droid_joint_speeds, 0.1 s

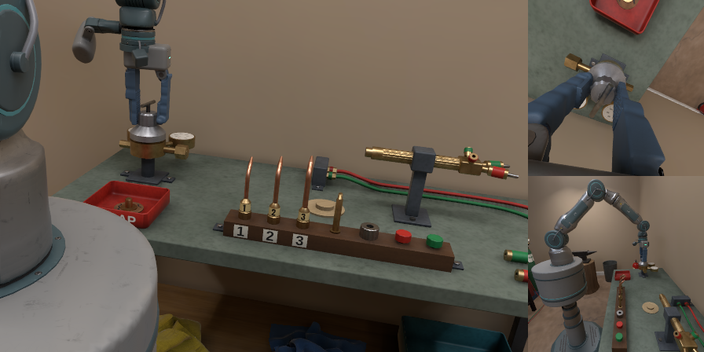R joints 13 43 90 0 47 0, 623 -139 129, 0 0 -100, 23 97 0, 37. Torso joints 247. Camera -398 -164 404, 91 -22 -36, -20 -98 9

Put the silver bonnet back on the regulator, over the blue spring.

[0.03, 0.07, -0.14, 0.01, 0.07, 2.01, 1.00, 0.000]
